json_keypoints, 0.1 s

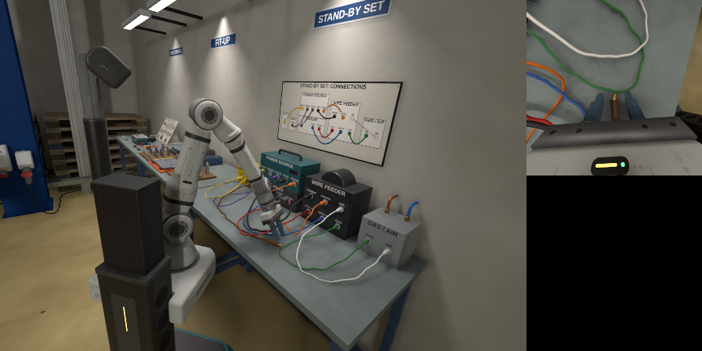R 259 -362 61, -12 -46 -88, -96 27 -1, 38. Base. Camera -637 -457 616, 93 19 -31, 23 -97 7
{"arm": {"points": [273.7, -306.4, 166.5, 287.2, -369.7, 61.3, 231.1, -354.0, 60.8]}, "base": [0.0, 0.0, 0.000]}

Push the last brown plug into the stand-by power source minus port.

{"arm": {"points": [275.2, -304.1, 164.5, 288.8, -367.5, 59.4, 232.7, -352.0, 58.9]}}
